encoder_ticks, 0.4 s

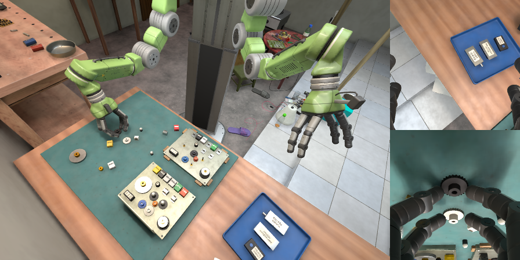R joints 13 2 41 68 76 -135 -117, 549 -198 875, 13 40 -91, -95 31 0, 23, tips 18 -19 146, 18 20 146, -18 19 147, -18 -19 147. L joints 32 -17 83 74 42 -124 135, 509 468 1121, 53 36 -77, 56 -83 0, 126, tips 18 74 147, 18 -74 147, -18 -74 147, -18 74 147. Torso joints 713. Base. Camera 886 219 1518, -58 -16 -80, -35 93 8
2198,2071,2511,2816,2914,516,717,23,18,-19,146,18,20,146,-18,19,147,-18,-19,147,2407,1856,2996,2885,2522,634,3588,126,18,74,147,18,-74,147,-18,-74,147,-18,74,147,713,0,0,2048

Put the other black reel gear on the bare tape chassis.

2198,2071,2511,2816,2914,516,718,0,18,-12,146,18,13,146,-18,11,147,-18,-11,147,2407,1856,2996,2885,2522,634,3588,126,18,74,147,18,-74,147,-18,-74,147,-18,74,147,713,0,0,2048
